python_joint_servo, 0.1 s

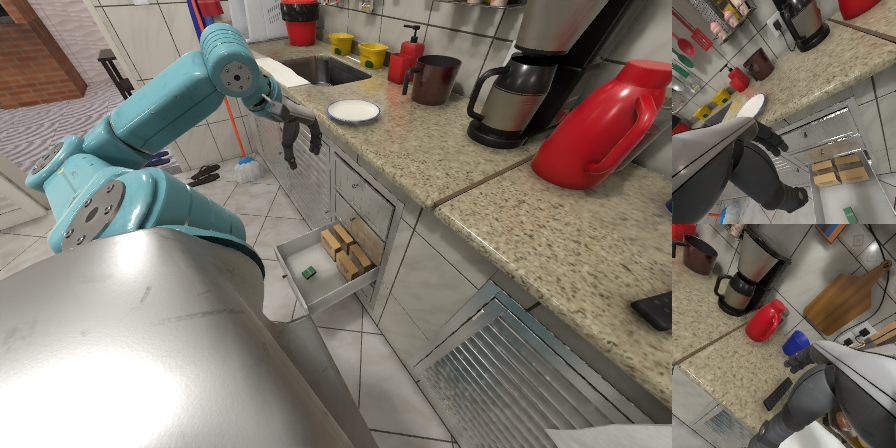R joints 151 1 -84 77 -84 98 -104, 487 57 851, 0 0 -100, 100 0 0, 96, tips 15 -12 123, 21 106 124, 4 106 125. L joints -46 58 89 134 75 -85 36, 352 503 611, 1 -3 -100, -91 -42 1, 60, tips 15 -12 124, 21 -86 126, 4 -89 125. Torso joints 155. Camera 179 68 897, 34 58 -74, 86 -51 0
right.servo_j([2.633, 0.024, -1.466, 1.341, -1.463, 1.707, -1.809])
right.gripper.move(0.096)
right.move_thumb(0.015, -0.012, 0.123)
right.move_index(0.021, 0.106, 0.124)
right.move_middle(0.004, 0.106, 0.125)
left.servo_j([-0.810, 1.018, 1.554, 2.345, 1.307, -1.491, 0.622])
left.gripper.move(0.060)
left.move_thumb(0.015, -0.012, 0.124)
left.move_index(0.021, -0.086, 0.126)
left.move_middle(0.004, -0.089, 0.125)
torso.move(0.155)

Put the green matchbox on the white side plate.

right.servo_j([2.628, 0.024, -1.469, 1.343, -1.465, 1.703, -1.808])
left.servo_j([-0.808, 0.956, 1.330, 2.367, 1.067, -1.388, 0.780])
left.gripper.move(0.065)
left.move_thumb(0.015, -0.004, 0.124)
left.move_index(0.021, -0.089, 0.125)
left.move_middle(0.003, -0.089, 0.125)
torso.move(0.156)
